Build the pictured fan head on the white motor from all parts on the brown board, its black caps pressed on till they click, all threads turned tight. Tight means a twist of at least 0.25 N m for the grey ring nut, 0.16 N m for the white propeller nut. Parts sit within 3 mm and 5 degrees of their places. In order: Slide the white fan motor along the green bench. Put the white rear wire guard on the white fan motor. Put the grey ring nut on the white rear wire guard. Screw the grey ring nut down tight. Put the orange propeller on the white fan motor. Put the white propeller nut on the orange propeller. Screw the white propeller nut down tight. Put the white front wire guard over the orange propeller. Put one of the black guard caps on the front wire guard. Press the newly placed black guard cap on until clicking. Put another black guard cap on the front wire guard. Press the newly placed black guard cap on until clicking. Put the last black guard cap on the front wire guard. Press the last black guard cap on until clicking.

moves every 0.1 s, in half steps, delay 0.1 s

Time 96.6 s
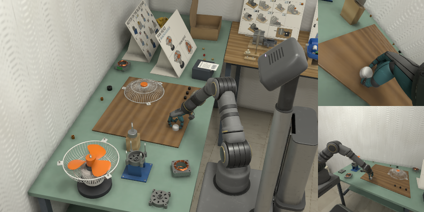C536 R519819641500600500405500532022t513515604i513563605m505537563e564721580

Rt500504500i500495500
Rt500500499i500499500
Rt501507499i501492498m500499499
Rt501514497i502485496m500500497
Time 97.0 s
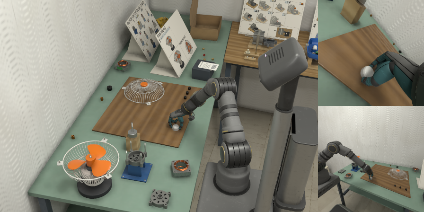C536 R519819641500600500405500532020t513516604i513561606m505537562e564721580

Rt501519495i502481494
Ri502483495m500500497
Rt502519495i502482495m500500497
R498498498
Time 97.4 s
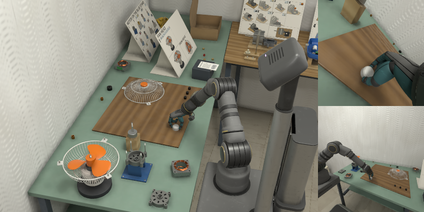C536 R519820641500600500405500532016t512519604i513558605m505537559e564721580

Rm500500497
hold
R498500500
Rm500500498
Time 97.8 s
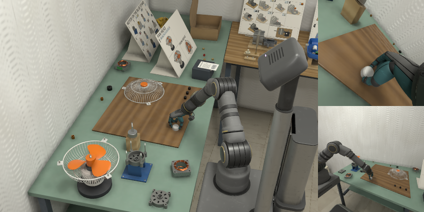C536 R519819641500600500405500532017t512519604i513558605m505537556e564721580

hold
R500486500
R500464500m500501498
R498434500
R498412500
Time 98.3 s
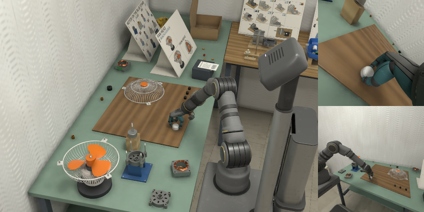C536 R519816641500600500405500532017t512518604i512558605m505538553e563718577

R493398495
R486394488498496500500
R466402473498490500500
R440414450498480500500
